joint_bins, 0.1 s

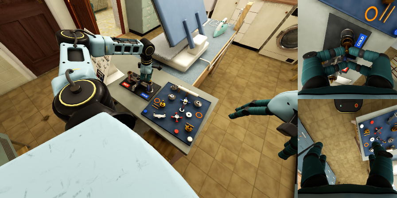R joints 107 21 -87 99 107 -96 -11, 411 -18 332, 0 0 -100, 0 100 0, 112, tips 19 -66 131, 19 66 131, -19 66 131, -19 -66 131. L joints 90 87 -108 93 89 -72 46, 403 507 107, 0 0 -100, -77 -64 0, 3, tips 19 9 109, 19 -10 109, -19 -6 108, -19 7 108. Torso joints 763. Base. Head 54 53. Camera 97 62 634, 35 48 -81, 81 -59 0

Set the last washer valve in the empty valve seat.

128 128 128 128 128 128 128 255 128 128 128 128 128 128 128 128 128 128 128 128 126 127 127 127 128 131 128 0 128 128 128 128 128 128 128 128 128 128 128 128 128 128 128 128 128 128
